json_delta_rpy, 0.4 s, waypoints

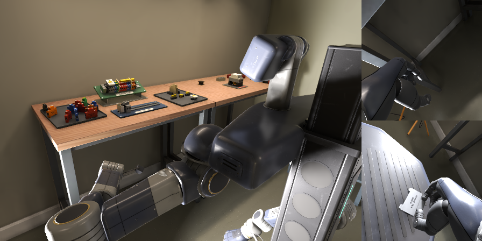R 129 -74 293, 0 0 -100, 70 71 0, 12, tips 18 28 107, 18 64 108, 6 45 64, -10 42 57, -22 41 52. L 467 306 604, 3 -1 -100, -98 21 -3, 23, tips 15 -20 125, 15 -73 126, 6 -44 74, -10 -40 66, -21 -39 59. Base. Camera -220 563 1235, 69 -61 -39, -65 -76 3

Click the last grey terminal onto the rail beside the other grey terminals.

{"right": {"position": {"x": 97.2, "y": -56.6, "z": 91.8}, "rotation": {"roll": 0.2, "pitch": -0.1, "yaw": -13.1}, "grip": 0.00, "thumb": {"thumb_x": -0.3, "thumb_y": 2.2, "thumb_z": -1.8}, "index": {"index_x": 0.3, "index_y": -4.5, "index_z": -1.6}, "middle": {"middle_x": 0.0, "middle_y": 0.1, "middle_z": 0.0}, "ring": {"ring_x": -0.1, "ring_y": -0.6, "ring_z": 0.4}, "little": {"little_x": 0.4, "little_y": -0.4, "little_z": 0.6}}, "left": {"position": {"x": 0.1, "y": -0.2, "z": 0.0}, "grip": 0.25, "thumb": {"thumb_x": 0.1, "thumb_y": 0.0, "thumb_z": 0.0}, "index": {"index_x": -0.2, "index_y": -0.5, "index_z": 0.0}, "middle": {"middle_x": -0.1, "middle_y": -0.1, "middle_z": 0.2}, "ring": {"ring_x": 0.0, "ring_y": -0.1, "ring_z": 0.2}, "little": {"little_x": 0.2, "little_y": -0.1, "little_z": -0.8}}, "base": {"forward": -0.1, "left": 0.0, "turn_left": 0.0}}
